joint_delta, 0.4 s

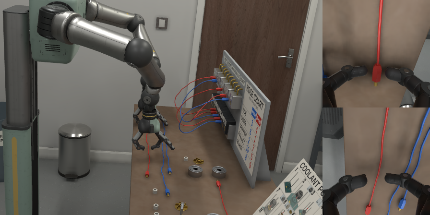R joints 84 31 -121 103 -57 -15 147, 455 -164 43, 4 -1 -100, 97 22 4, 26, tips 0 -23 129, 23 103 129, 0 21 130, -23 102 129. L joints 77 37 -118 99 -55 -18 152, 453 208 5, 4 2 -100, -100 -3 -4, 26, tips 0 23 129, 23 -102 129, 0 -21 131, -23 -101 131. Torso joints 891. Base. Camera 378 -1757 818, 7 94 -34, 100 -4 9

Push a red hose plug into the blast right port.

R500499500499500501499499t500500500i500500500m500500500r500500499 L490496499488509498491490t500495500i500500500m500505500r500498498 B500500500
